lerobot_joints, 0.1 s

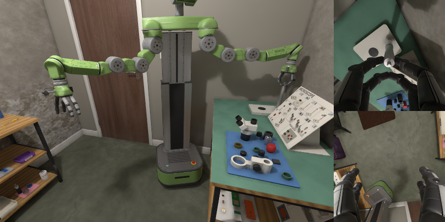R joints 58 45 40 18 145 123 -154, 432 -696 998, 15 2 -99, -58 -81 -10, 126, tips 18 -74 147, 18 74 147, -18 74 147, -18 -74 147. L joints 81 61 17 23 135 131 -95, 189 801 1005, 4 -6 -100, 84 55 0, 18, tips 18 16 145, 18 -18 145, -18 -5 141, -18 4 141. Torso joints 729. Base. Camera 1266 -223 1348, -90 9 -42, 11 99 -3
{"right_j1.pos": 58.2, "right_j2.pos": 44.6, "right_j3.pos": 40.0, "right_j4.pos": 18.1, "right_j5.pos": 145.3, "right_j6.pos": 123.2, "right_j7.pos": -153.6, "right_grip.pos": 100, "right_thumb_x.pos": 18.4, "right_thumb_y.pos": -73.8, "right_thumb_z.pos": 146.7, "right_index_x.pos": 18.4, "right_index_y.pos": 73.6, "right_index_z.pos": 146.7, "right_middle_x.pos": -18.4, "right_middle_y.pos": 73.6, "right_middle_z.pos": 146.7, "right_ring_x.pos": -18.4, "right_ring_y.pos": -73.6, "right_ring_z.pos": 146.7, "left_j1.pos": 81.1, "left_j2.pos": 61.0, "left_j3.pos": 17.2, "left_j4.pos": 22.7, "left_j5.pos": 135.3, "left_j6.pos": 130.9, "left_j7.pos": -94.7, "left_grip.pos": 14, "left_thumb_x.pos": 18.2, "left_thumb_y.pos": 16.2, "left_thumb_z.pos": 145.4, "left_index_x.pos": 18.4, "left_index_y.pos": -17.7, "left_index_z.pos": 145.5, "left_middle_x.pos": -18.4, "left_middle_y.pos": -5.5, "left_middle_z.pos": 141.5, "left_ring_x.pos": -18.4, "left_ring_y.pos": 4.2, "left_ring_z.pos": 140.9, "t1.pos": 728.6, "forward.pos": 0.0, "left.pos": 0.0, "turn_left.pos": 0.0}

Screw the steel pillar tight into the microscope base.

{"right_j1.pos": 58.2, "right_j2.pos": 44.6, "right_j3.pos": 39.4, "right_j4.pos": 18.3, "right_j5.pos": 145.7, "right_j6.pos": 122.5, "right_j7.pos": -153.2, "right_grip.pos": 100, "right_thumb_x.pos": 18.4, "right_thumb_y.pos": -73.8, "right_thumb_z.pos": 146.7, "right_index_x.pos": 18.4, "right_index_y.pos": 73.6, "right_index_z.pos": 146.7, "right_middle_x.pos": -18.4, "right_middle_y.pos": 73.6, "right_middle_z.pos": 146.7, "right_ring_x.pos": -18.4, "right_ring_y.pos": -73.6, "right_ring_z.pos": 146.7, "left_j1.pos": 81.0, "left_j2.pos": 60.3, "left_j3.pos": 19.0, "left_j4.pos": 20.8, "left_j5.pos": 133.3, "left_j6.pos": 131.3, "left_j7.pos": -121.7, "left_grip.pos": 3, "left_thumb_x.pos": 18.2, "left_thumb_y.pos": -8.8, "left_thumb_z.pos": 133.4, "left_index_x.pos": 18.4, "left_index_y.pos": 19.3, "left_index_z.pos": 125.5, "left_middle_x.pos": -18.4, "left_middle_y.pos": 17.5, "left_middle_z.pos": 127.5, "left_ring_x.pos": -18.4, "left_ring_y.pos": -17.8, "left_ring_z.pos": 127.9, "t1.pos": 732.6, "forward.pos": 0.1, "left.pos": 0.1, "turn_left.pos": 0.0}
